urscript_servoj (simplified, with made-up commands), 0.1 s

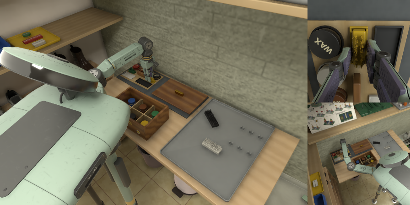R joints -46 100 82 75 82 100 76, 820 77 40, 0 0 -100, -96 30 0, 25. Torso joints 594. Base. Camera -162 -470 864, 64 35 -69, 41 -91 -8
servoj([-0.7994, 1.7461, 1.4357, 1.3141, 1.4332, 1.7414, 1.3324])
rq_move(202)
set_torso([0.594])
set_base([0.000, 0.000, 0.0000])

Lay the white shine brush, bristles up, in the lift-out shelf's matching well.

servoj([-0.7907, 1.7744, 1.4183, 1.2886, 1.4143, 1.7680, 1.3421])
